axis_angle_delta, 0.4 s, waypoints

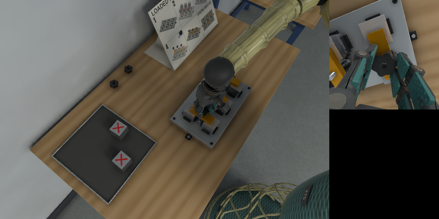R 575 -141 103, 0 -1 -100, 64 77 0, 35. Base. Camera 497 288 855, 24 -40 -88, -84 -55 2

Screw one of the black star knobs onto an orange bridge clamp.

position: 0.0 0.0 -0.1; rotation: 0.00 -0.01 -1.00 46.9; gripper: 2.5
base: 0.0 0.0 0.0
